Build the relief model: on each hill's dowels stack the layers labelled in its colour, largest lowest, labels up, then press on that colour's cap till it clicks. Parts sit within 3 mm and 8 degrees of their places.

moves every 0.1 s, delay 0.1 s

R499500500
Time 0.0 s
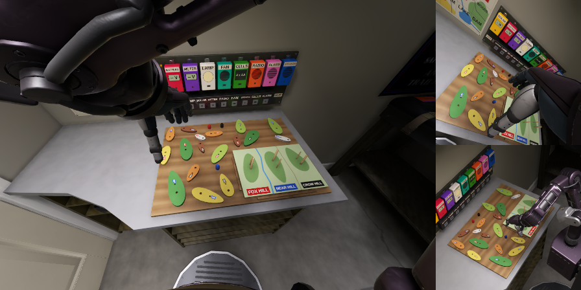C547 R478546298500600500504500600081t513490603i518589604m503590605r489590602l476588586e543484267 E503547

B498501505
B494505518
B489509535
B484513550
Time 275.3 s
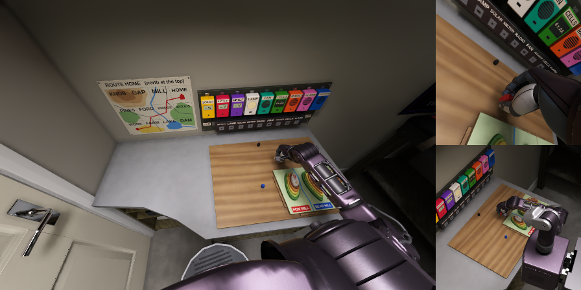C550 R574642346500600500505500600009t513530604i517552605m503551605r490546602l477548592e596602261 E483550

R524490447
R523495448
R518499457
R510503474
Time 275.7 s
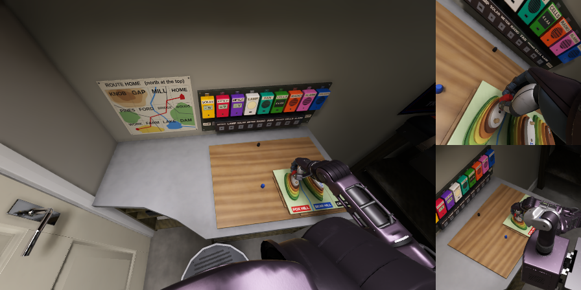C550 R584639325500600500505500600009t513530604i517552605m503551605r490546602l477548592e602596240 E483550

R504505489
R501506497
R500505498
hold
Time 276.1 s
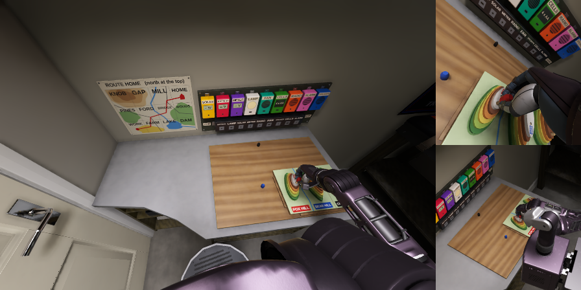C550 R586641320500600500505500600009t513530604i517552605m503551605r490546602l477548592e601595231 E483550

hold
hold
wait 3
R499500502
hold
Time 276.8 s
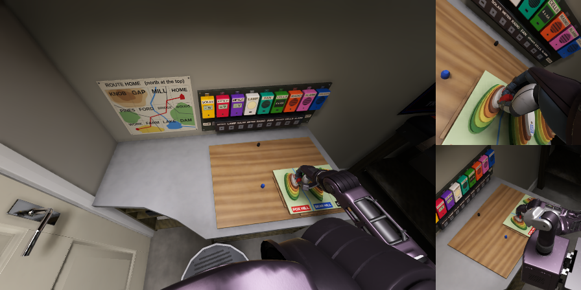C550 R586641320500600500505500600009t513530604i517552605m503551605r490546602l477548592e601595231 E483550

R498500502
hold
hold
Rt500512496i500491497
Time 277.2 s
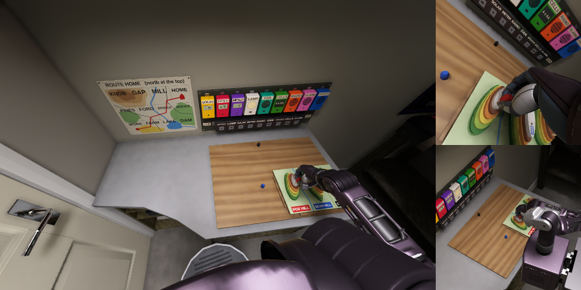C550 R586641320500600500505500600009t513530604i517552605m503551605r490546602l477548592e601595232 E483550

hold
R500501500
R500503500
R500505500
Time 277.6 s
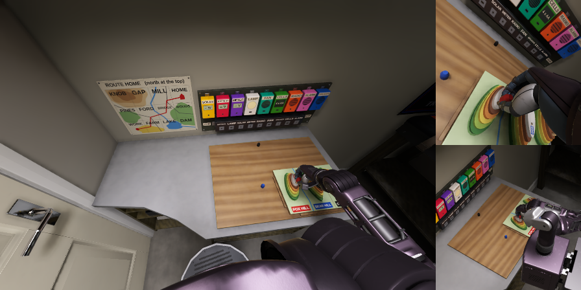C550 R586641320500600500505500600009t513530604i518552605m503551605r490546602l477548592e601595232 E483550

R499506501
R499506501
R499506501
R499505500
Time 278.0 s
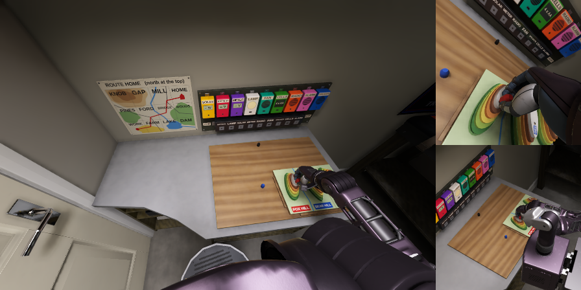C550 R586644320500600500505500600009t513530604i518552605m503551605r490546602l477548592e600596232 E483550

R499504500
hold
hold
hold
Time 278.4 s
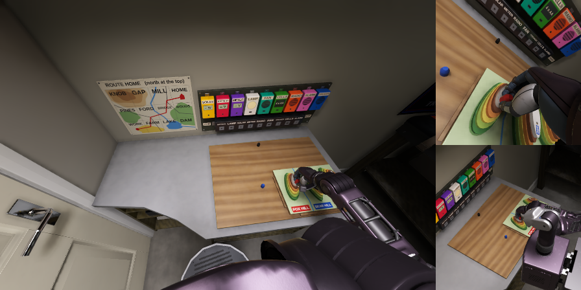C550 R586645320500600500505500600009t513530604i518552605m503551605r490546602l477548592e600597232 E483550

Rt501506498i500496499m500497499
R498499500t500501500i500499500m500499500
Rt500498500i500502500m500502500r500502500l500502500
R499499500t500496500i500504500m500504500r500505500l500505500
R499499500t500496500i500505500m500505500r500506500l500506500
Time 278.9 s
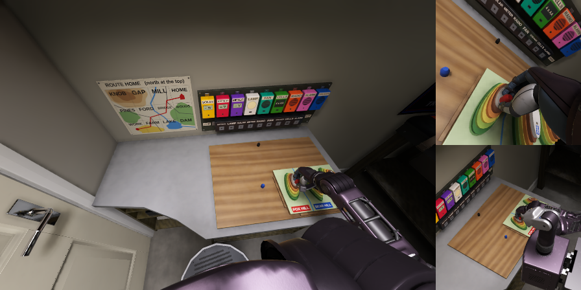C550 R586645320500600500505500600013t512528605i518554605m503553605r490547602l477549592e600597232 E483550

R499498500r500504500l500504500
R499494501t500496500i499500500m500501500r500507500l500506500
R499490501r500505500
R498487500
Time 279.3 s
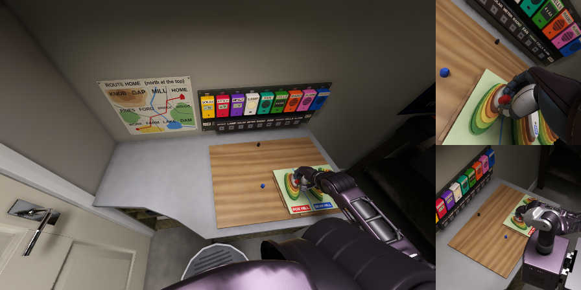C550 R586644320500600500506500600021t512524605i518557605m503557606r490555602l477556592e600596232 E483550

R498487500
R499492500
Ri500501500
R499499500
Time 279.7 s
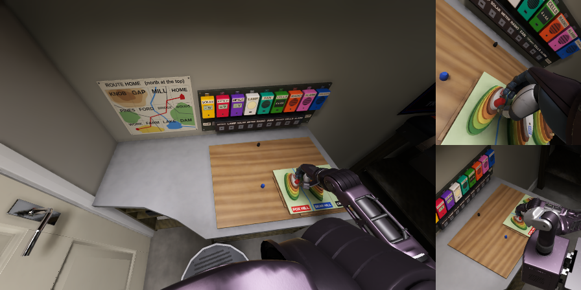C550 R586640320500600500505500600022t512522604i517556605m503557606r490557602l477558592e601595232 E483550

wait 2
R499501502t500505500i500495500m500494500r500495500l500495500
R499501503
R499501503t500505500i500495500m500494500r500495500l500495500
Rt500504500i500495500m500494500r500495500l500495500
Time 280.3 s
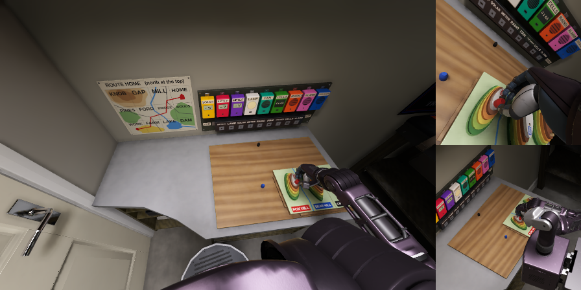C550 R586640321500600500505500600017t512524604i517554605m503554606r490554602l477556592e601595232 E483550

Rt500504500i500495500m500494500r500495500l500495500
Rt500504500i500495500m500494500r500495500l500495500
Rt500505500i500494500m500495500r500495500l500495500
Rt500505500i500494500r500495500l500495500
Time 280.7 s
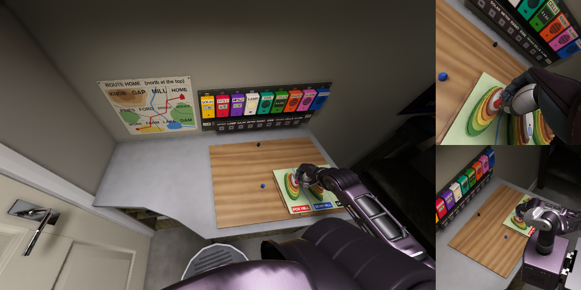C550 R586640321500600500505500600004t513530605i517548606m503545606r490547602l477549592e601595233 E483550

R499501500t500505500
Rt500504499i500497499m500498499
R499503500t501514495i499491497m501496498
R499506500t501509497i500494498m501495498r500495500l500496500
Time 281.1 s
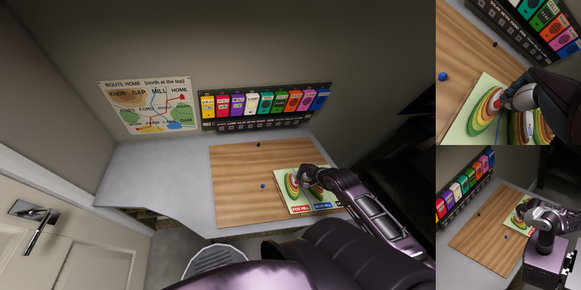C550 R586640321500600500505500600000t513534605i518543606m503542606r490543602l477544592e601595233 E483550

R498507500t501508497i500493498r500498500l500499500
R498509500t501507497i500495498r500497500l500497500
R498511500
R498512500
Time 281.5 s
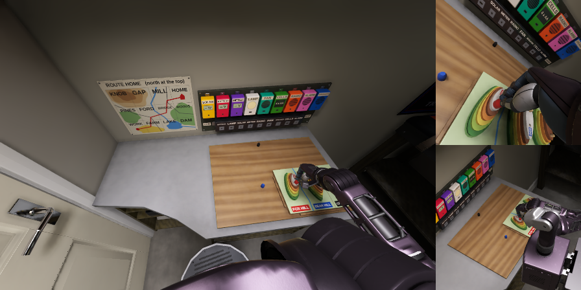C550 R587641322501600501505499600000t513535604i518542605m504541605r490540603l476542592e601595233 E483550

hold
R498512500
hold
R498513499
hold
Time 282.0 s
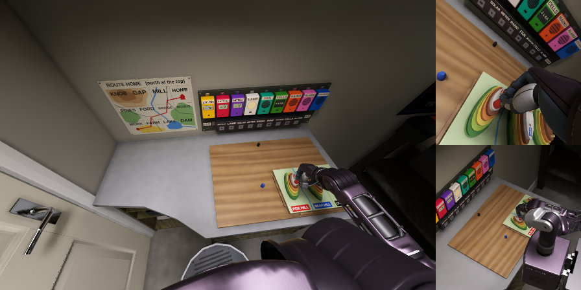C550 R587641323501600501505499600000t513534604i518542605m504541605r490539603l476540592e601596234 E483550

hold
R498507499t500506498i499497499m500499499r500501500l500502500
R497503499t500498500i500505501m499507501r499510501l498508501
R497500500t500488501i500513501m500513501r499517500l499516501
R498498500t500485501i500515501m500518502r499518499l500518500
Rt501483501i499514499m500512500r501512499
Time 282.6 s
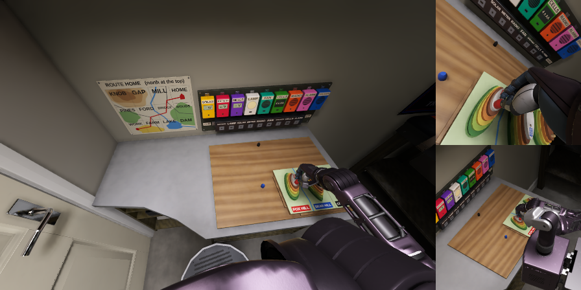C550 R586641321500600500505500600007t512531604i518550606m503550606r489551603l475551593e601595233 E483550

Rt500491500i499507499m500506499l502506499
Rt500497500l501503499
hold
Rt500501500l500501500
hold
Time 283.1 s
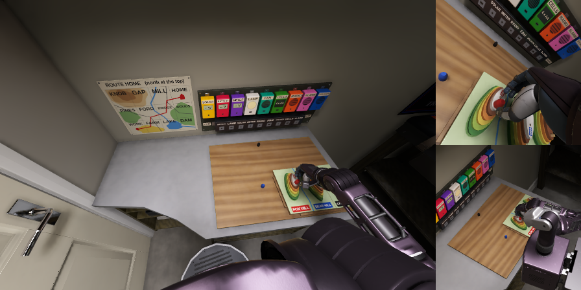C550 R586640321500600500505500600028t513519605i517560605m503559605r490559602l477561592e601595233 E483550

R498504500
R498508500
R499511500
R499510501
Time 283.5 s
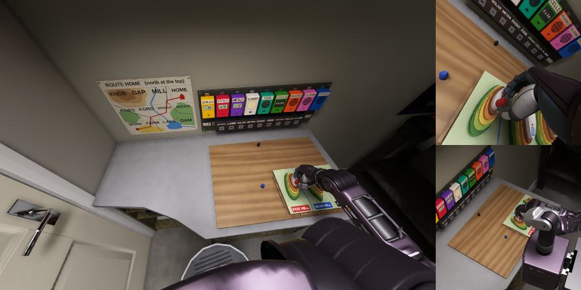C550 R586642321500600500506500600028t513519605i517560605m503559605r490559602l477561592e601596233 E483550

R499507501
hold
hold
hold
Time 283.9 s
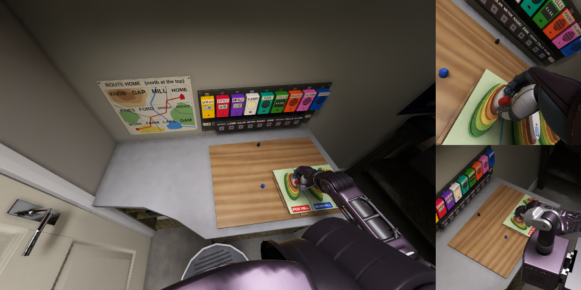C550 R586645321500600500505500600028t513519605i517560605m503559605r490559602l477561592e600597233 E483550

R499500500t500505500i500495500m500495500r500495500l500495500
R499501500
Rt500505500i500494500m500495500r500495500l500495500
Rt500504500i500494500m500495500r500495500l500495500
Rt500504500i500494500m500495500r500495500l500495500
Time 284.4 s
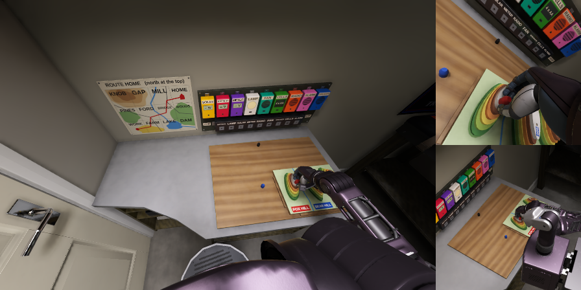C550 R586645321500600500505500600018t513524605i517555606m503554605r490555602l477557592e600597232 E483550

Rt500502500i500494500m500495500r500495500l500494500
Rt500499500i500499500m500495500r500495500l500494500
Rt500506498i500496498m500499499r500495500l501495500
Rt501513496i500494497m500499498
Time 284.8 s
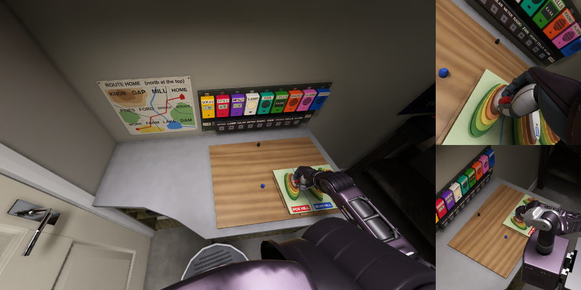C550 R586645321500600500505500600013t513524605i517550606m503549606r490548602l476549592e600597232 E483550

hold
R499499500m500498499l500499500
R499498501t501510497
R499497501m500497499
hold
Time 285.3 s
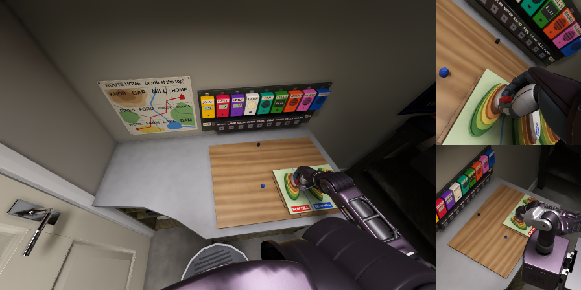C550 R586645321500600500506500600011t513527604i518550605m503551605r490545602l477546592e600597232 E483550

Rt501512497i500493498
Rt501513496i499492498m501496499
Rt501514495i499491497
Rm501496498
Rt501515495i500490497m500495498r500498500l500499500
Rt500508498i500495499m500497499r500499500
R498500500t500501500i500501500m500500501r500501500l500501500
R498502500t500498500i499503500m500503500r500504500l500503500
Rt500496500i499505500m500505500r500506500l500505500
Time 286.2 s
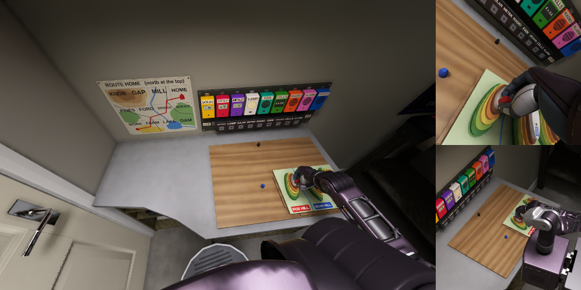C550 R586645321500600500505500600012t513526605i518550606m503550606r490544602l477546592e600597232 E483550

Rt500492500i500510500m500510500r500511500l500511500
Rt500494500i500507500m500508500l500513500
R499492500m500504500r500509500
R499477500r500506500l500505500
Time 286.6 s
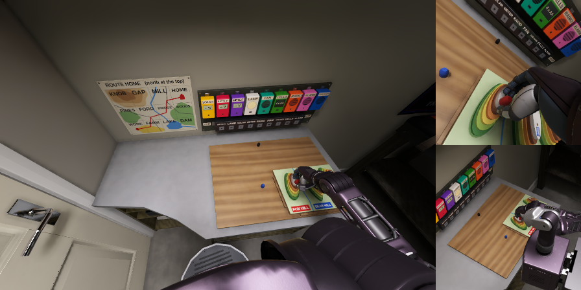C550 R586645321500600500505500600027t513520605i517559606m503559606r490554602l477556592e600597232 E483550

R497471501
R494478502
R484488504
R469495507
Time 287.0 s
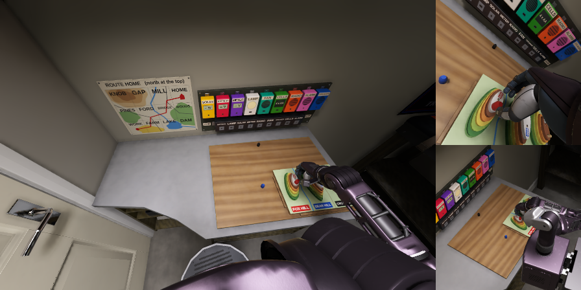C550 R585637321500600500505500600029t513519605i517560606m503560606r490560602l477561592e602594233 E483550

R456502509
R450510508
R452517505
R459519502
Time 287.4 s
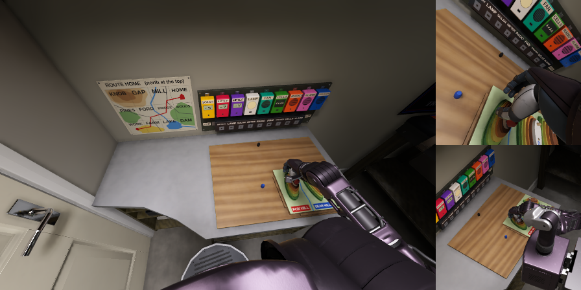C550 R570637324500600500506500600029t513519605i517560606m503560606r490560602l477561592e599600241 E483550

R468517501
R478512500e490511506
R487507500
hold
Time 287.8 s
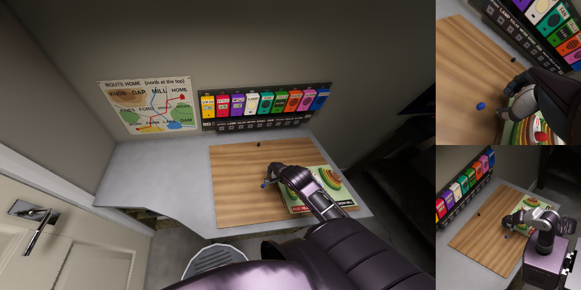C550 R557644325500600500506500600029t513519605i517560606m503560606r490560602l477561592e593608245 E483550

hold
R499500500
hold
R499502500
R498511500
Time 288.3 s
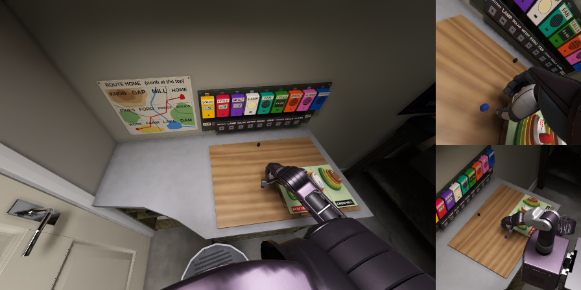C550 R556645325500600500506500600029t513519605i517560606m503560606r490560602l477561592e592608245 E483550

R496522500
R495528500
R495530500
R496528500
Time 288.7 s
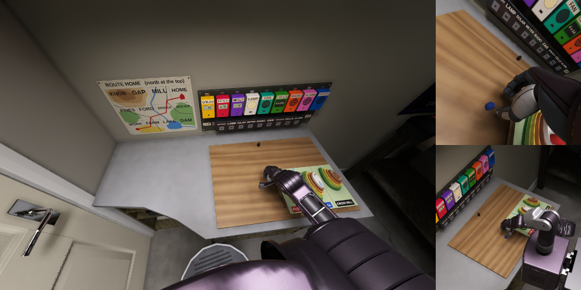C550 R555652325500600500506500600029t513519605i517560606m503560606r490560602l477561592e589611244 E483550

R497523500
R498517500
R499512500
R499508500
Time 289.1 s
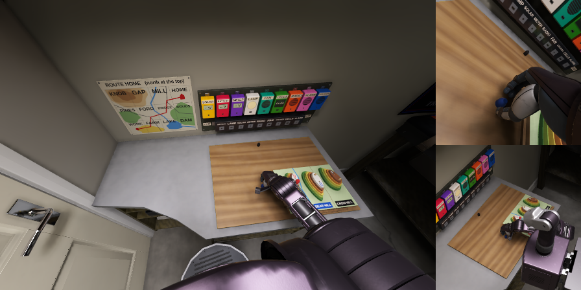C550 R554662325500600500506500600029t513519605i517560606m503560606r490560602l477561592e586614242 E483550

R499505500
hold
hold
hold
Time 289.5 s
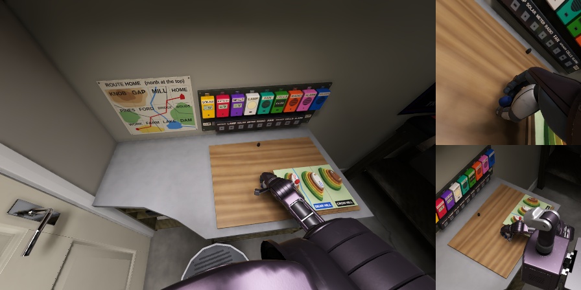C550 R554664325500600500506500600029t513519605i517560606m503560606r490560602l477561592e585614242 E483550

R499501500t500506500i500493500m500494500r500495500l500495500
hold
Rt500506500i500492500m500494500r500495500l500495500
Rt500505500i500492499m500494499r500495500l500494500
Rt500504500i500493499m500494499r500495500l500494500
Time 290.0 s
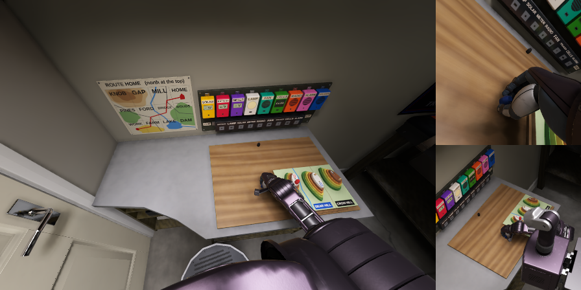C550 R554664325500600500506500600016t513525605i517552606m503553606r490555602l477556592e585614242 E483550

Ri500496500m500494500r500495500l500494500
Rt500502499i500498499m500499500r500494500l500493500
Rt500508497i500496498m500500499r500493500
Rt501514495i500493497m500499498
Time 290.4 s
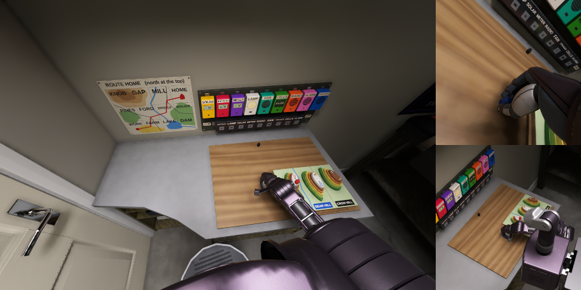C550 R554664325500600500506500600012t513525605i517549606m503550606r490548602l476547592e585614242 E483550

Rt502517495i500491497m500496498
Rt502514496
Rm501494498
hold
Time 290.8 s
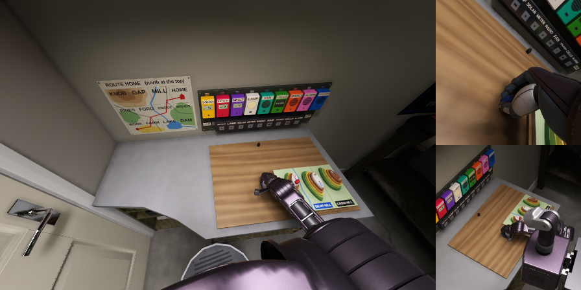C550 R554664325500600500506500600008t513529604i518548605m503551605r490544602l476545592e585614242 E483550

R500494500500501500500t501507498i499494498m501495498
R501484501
R508472503500502500500
R520465505500505500500t501509498
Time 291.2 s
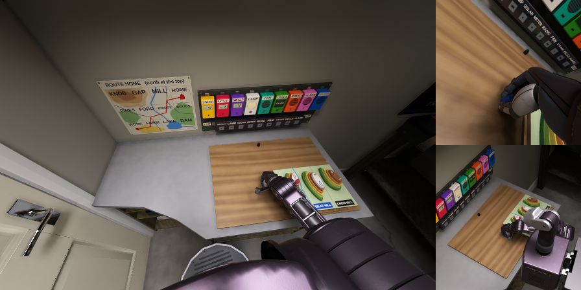C550 R555660325500600500507500600009t513528604i518548605m504551605r490544602l476545592e586614242 E483550

R530460507500508500500
R535459507500509500500
R535461507500509500500e523477506
R534464506500509499500t501511496i499493497e529467508
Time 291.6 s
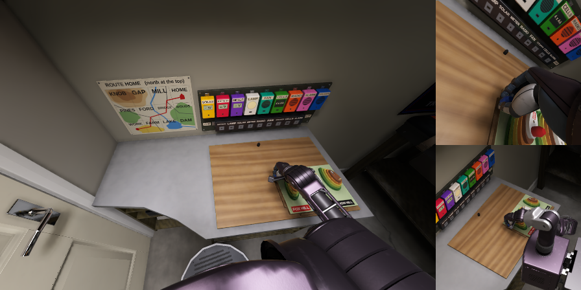C550 R567644327499600500517500599009t513528605i518548605m504550605r490544602l476545592e593608244 E483550

R536472506500510499500t501512496i499492497m500495498e531461507
R542484506500511500500t501513496i499491497m500493498r500498500l501499500e522469502
R548495506500513500500t501510497i499493498m500494498e510484496
R552500505500515500500r500499500
